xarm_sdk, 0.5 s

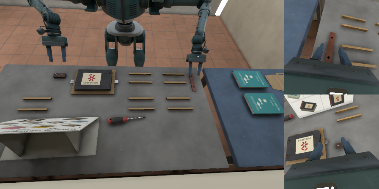R 454 -357 997, 70 1 -71, 1 -100 0, 60. L 469 466 917, 76 -3 -65, -5 -100 -1, 48. Base. Camera 1033 54 1583, -51 8 -85, 4 100 7
right.set_servo_cartesian([453.6, -357.1, 996.8, -179.7, -44.5, 0.1])
right.set_gripper_position(464)
left.set_servo_cartesian([468.9, 466.2, 916.6, -178.8, -49.8, -3.7])
left.set_gripper_position(367)
base.move(0.0, 0.0, 0.0)

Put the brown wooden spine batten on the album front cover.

right.set_servo_cartesian([453.1, -357.8, 996.7, -179.7, -44.5, 0.1])
left.set_servo_cartesian([481.4, 465.0, 881.0, -178.6, -49.7, -4.0])
base.move(0.0, 0.1, 0.0)
